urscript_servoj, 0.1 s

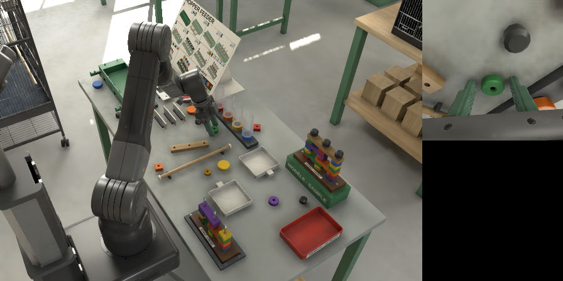R joints -46 55 85 -29 44 -69, 533 297 15, 24 -24 -94, 69 72 -1, 50. Torso joints 464. Base. Camera -89 -707 1143, 37 60 -71, 86 -51 1
servoj([-0.7994, 0.9568, 1.4824, -0.5113, 0.7711, -1.1991])
rq_move(140)
set_torso([0.464])
set_base([0.000, 0.000, 0.0000])

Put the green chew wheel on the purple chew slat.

servoj([-0.7990, 0.9570, 1.4814, -0.5106, 0.7723, -1.2003])
rq_move(232)
set_base([0.000, 0.000, -0.0003])
